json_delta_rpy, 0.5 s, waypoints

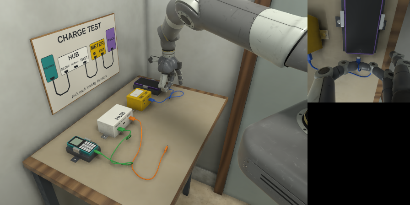R 774 -84 30, 1 -2 -100, 53 -85 3, 2, tips 0 -14 158, 30 96 176, 0 11 160, -30 94 176. Base. Camera -57 481 591, 73 -42 -54, -51 -86 0

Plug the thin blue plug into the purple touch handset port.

{"arm": {"position": {"x": 2.0, "y": 1.2, "z": -0.1}, "rotation": {"roll": -0.3, "pitch": -0.4, "yaw": 0.0}, "grip": 0.00, "thumb": {"thumb_x": 0.0, "thumb_y": 16.0, "thumb_z": -11.0}, "index": {"index_x": 0.0, "index_y": -0.1, "index_z": 0.1}, "middle": {"middle_x": 0.0, "middle_y": -25.0, "middle_z": -18.0}, "ring": {"ring_x": 0.0, "ring_y": 0.1, "ring_z": -0.1}}, "base": {"forward": -0.1, "left": 0.0, "turn_left": 0.0}}
